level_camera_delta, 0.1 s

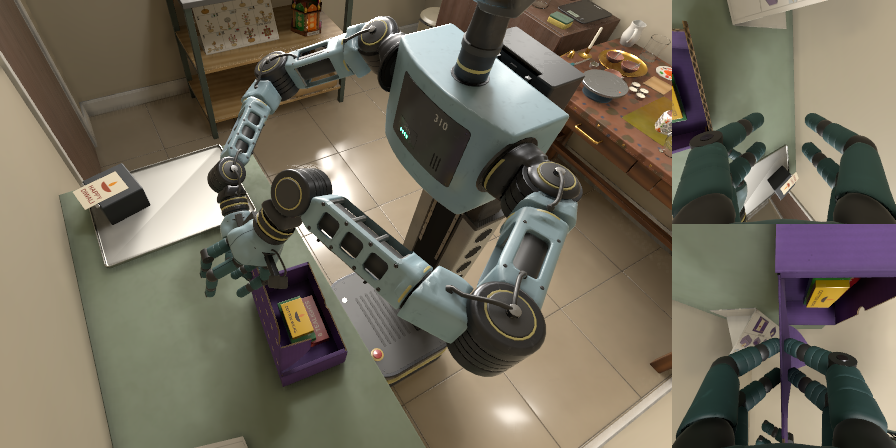R -124 770 423, 31 45 -84, 93 2 36, 0, tips 19 -9 128, 19 6 127, -19 10 128, -19 -8 128. L -143 615 322, -57 79 -24, -72 -62 -32, 42, tips 19 29 131, 19 -29 131, -19 -29 131, -19 29 131. Base. Camera 1723, 5 81 59, 100 -7 0

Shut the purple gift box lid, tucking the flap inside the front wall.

R500501500500500500500t500514493i500479486m500479488r500522486 L525510506501499498501t500500500i500500500m500500500r500500500 B500500500
